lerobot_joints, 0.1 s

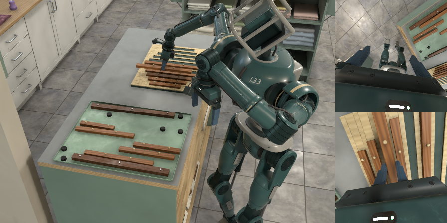R joints 72 125 -108 89 102 -47 2, 103 -707 82, 15 -14 -98, -68 -73 0, 25. L joints 115 31 -74 94 -64 115 -108, 398 123 446, 0 0 -100, 0 -100 0, 110. Torso joints 480. Base. Camera 1015 972 1297, -38 -68 -63, -87 49 -1
{"right_j1.pos": 72.0, "right_j2.pos": 125.2, "right_j3.pos": -107.7, "right_j4.pos": 89.0, "right_j5.pos": 102.4, "right_j6.pos": -46.6, "right_j7.pos": 1.9, "right_grip.pos": 23, "left_j1.pos": 115.2, "left_j2.pos": 30.8, "left_j3.pos": -74.4, "left_j4.pos": 93.7, "left_j5.pos": -64.2, "left_j6.pos": 115.3, "left_j7.pos": -108.1, "left_grip.pos": 100, "t1.pos": 480.4, "forward.pos": 0.0, "left.pos": 0.0, "turn_left.pos": 0.0}

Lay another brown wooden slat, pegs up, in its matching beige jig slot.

{"right_j1.pos": 76.8, "right_j2.pos": 126.6, "right_j3.pos": -110.8, "right_j4.pos": 79.7, "right_j5.pos": 107.2, "right_j6.pos": -49.5, "right_j7.pos": -10.4, "right_grip.pos": 0, "left_j1.pos": 115.2, "left_j2.pos": 30.8, "left_j3.pos": -74.4, "left_j4.pos": 93.7, "left_j5.pos": -64.1, "left_j6.pos": 115.4, "left_j7.pos": -108.1, "left_grip.pos": 100, "t1.pos": 480.4, "forward.pos": 0.0, "left.pos": 0.0, "turn_left.pos": 0.0}
